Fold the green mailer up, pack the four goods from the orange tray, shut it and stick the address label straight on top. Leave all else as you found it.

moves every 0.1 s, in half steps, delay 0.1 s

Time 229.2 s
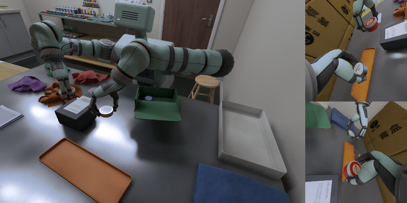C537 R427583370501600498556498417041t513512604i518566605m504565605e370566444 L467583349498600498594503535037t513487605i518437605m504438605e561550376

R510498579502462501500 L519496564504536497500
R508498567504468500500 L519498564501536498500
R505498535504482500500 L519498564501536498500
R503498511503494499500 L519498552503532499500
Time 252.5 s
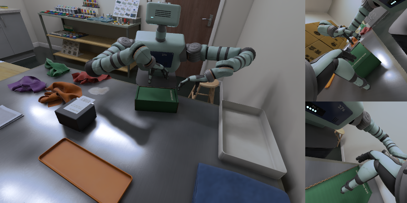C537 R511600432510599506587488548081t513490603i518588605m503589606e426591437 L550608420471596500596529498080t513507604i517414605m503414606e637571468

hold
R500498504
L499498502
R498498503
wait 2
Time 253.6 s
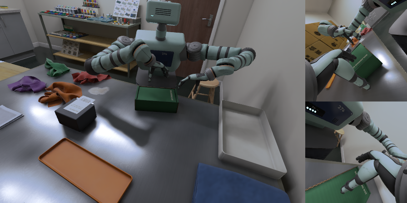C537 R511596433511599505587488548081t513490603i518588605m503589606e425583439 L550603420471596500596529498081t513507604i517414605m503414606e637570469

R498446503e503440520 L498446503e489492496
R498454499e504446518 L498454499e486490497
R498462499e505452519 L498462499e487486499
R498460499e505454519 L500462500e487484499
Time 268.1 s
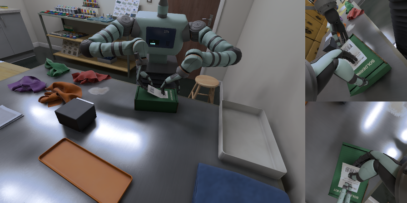C537 R499604419567549445448585512020t513524605i518556606m503557605e413573459 L528610418512599500599488498063t513498605i518423605m503420606e609568452

R457490508m500497500 L501506503500500496500
R437478518 L503506502m500507501
R428464526e438472545 Lm501509501
R433456529e443466548 Lm501510501
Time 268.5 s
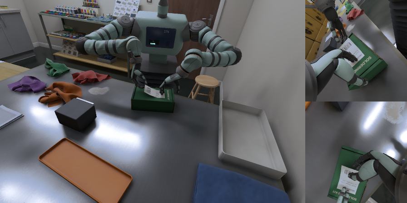C537 R488601422567549445448585512018t513524605i518554606m503555605e402569467 L528610419512599499599488498066t513498605i518423605m503416605e609568452

R441450531i500501500 Lm501511501
R445448533 Lm501512500
R445446533 L506500501m500510500
R445446533 L506488501m500509500
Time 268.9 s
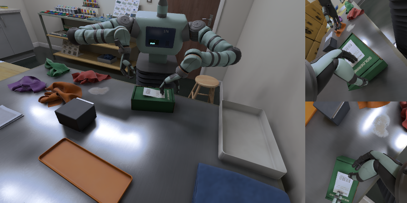C537 R474591428567549445448585512018t513524605i518555606m503554605e391558479 L528610419513599499599487498062t513498605i518423605m504424605e608568452

R458458525 L497476501m500504500
R480478514 L485472503m500497500
R497492505 L470486504m500494500
L455510502
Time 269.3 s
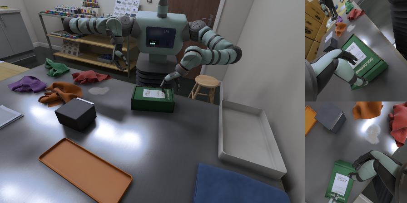C537 R467584433567549445448585512018t513524605i518555606m503554605e387551486 L526607419514599500599486498059t513498605i518423605m504428605e606566450

L460520503
L482520504
L498512503
hold
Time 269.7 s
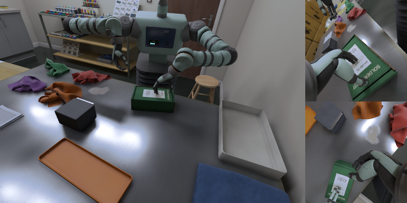C537 R467584432567549445448585512018t513524605i518555606m503554605e387551486 L519610419514599500599486498061t513498605i518423605m503425605e601568448

L503504502m500498501
hold
L502498501i500501500
L503486502
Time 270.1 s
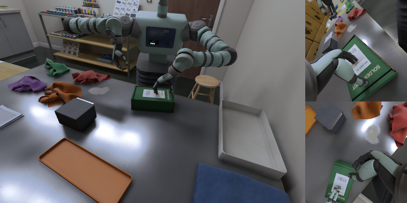C537 R467584432567549445448584512018t513524605i518555606m503554605e387552486 L519610419514599500599486498061t513498605i518423605m503425605e601568448

L496476503
L485472503
L470486504
L454510504
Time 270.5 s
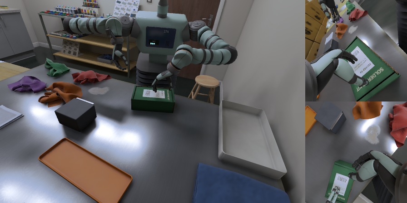C537 R467584432567549445448584512018t513524605i518555606m503554605e387551486 L515607419514599500599486498062t513498605i518424605m503423606e598566447

L457522503
L480520503
L498512503
hold
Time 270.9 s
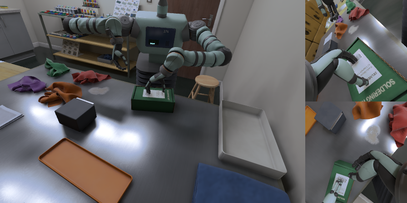C537 R467584432567549445448585512018t513524605i518555606m503554605e387551486 L509610419514599500599486498061t513498605i518424605m503424605e593568445

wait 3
Lm501499501
hold
hold
L503492502m501498501
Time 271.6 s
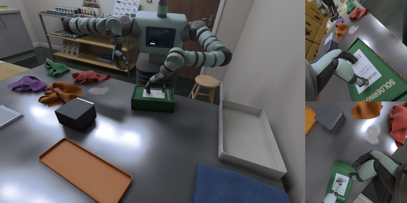C537 R467584432567549445448585512018t513524605i518555606m503554605e387552486 L509610419513599499599487498061t513498605i518424605m503424605e593568446

L501484503
R501496503 L485486503
L471496502500502500500m500501500
L478508502
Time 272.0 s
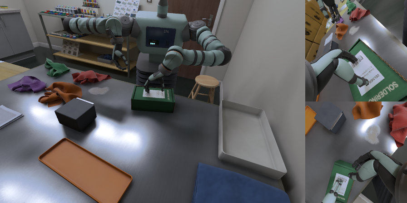C537 R467584432567549445448584512018t513524605i518555606m503554605e387551486 L506609419514599500599486497062t513498605i518424605m504423606e590567444

L494514503
L501508503
Lm499499500
hold
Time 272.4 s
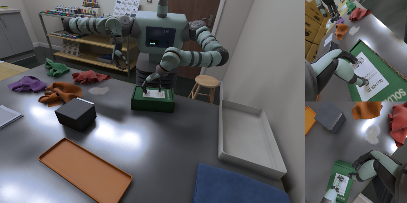C537 R467584433567549445448585512018t513524605i518555606m503554605e387551486 L505610419513599499599487497061t513498605i518424605m504424605e589568444

L503504502
hold
Li500499500
Rt500498500i500502500m500502500 L506498501t500503500i500496500m500495501
Rt500492500i500507500m500508500 L512464502t500509500i500489500m500488501
R502494501t500487500i500513500m500513500 L521430503500498500500i500491500m500487501
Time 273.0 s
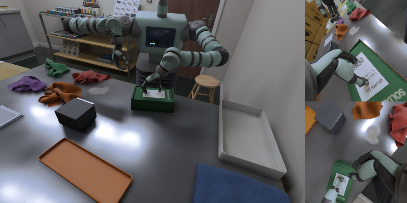C537 R467584432567549445448585512019t513523605i518556606m503555605e387551486 L505610419514599500599486497065t513499605i518422605m503422605e590566444

R501476503t500483500i500516500m500517500 L547426506500494504500m500494500
R503462504t500482500i500518500m500518500 L573440509501492507500m500500499
R505472503t500481500i500518500m500518500 L585448509501490507500i500501500
Rt500486500m500514500 L588452506501488507500
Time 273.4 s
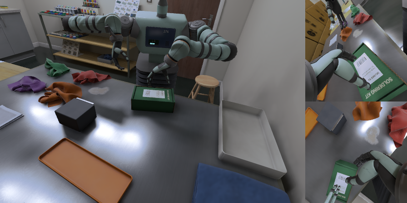C537 R466580432567549445448585512052t513508605i518572606m503572605e387549486 L514597420510599500599490501080t513507604i518414605m503413606e599561446

Rt500492499i500507499 L588454506501490507500
R499498502 L587456508500490509500
L586456510501488510500
L582458509502490508500
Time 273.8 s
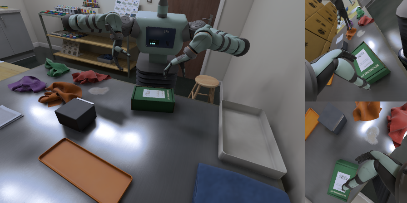C537 R467579432567549445448585512078t512494604i518584606m503585606e387548486 L533587421504600499599496509079t513507604i518415605m503414605e617556456

L552472506
L517490503500498500500
hold
hold
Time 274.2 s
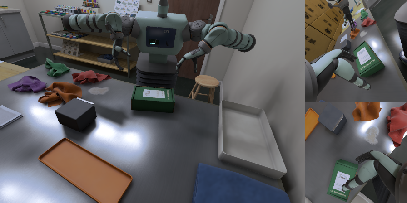C537 R467579433567549445448584512079t512494604i518585605m503585606e387548486 L544581422500600500599500514079t513507604i518415605m503414605e626553463

hold
hold
hold
hold
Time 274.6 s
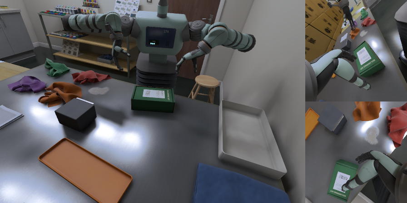C537 R467579432567549445448584512079t512494604i518585605m503585606e387548486 L544581422500600500599500514079t513507604i518415605m503414605e626553463

hold
hold
hold
hold
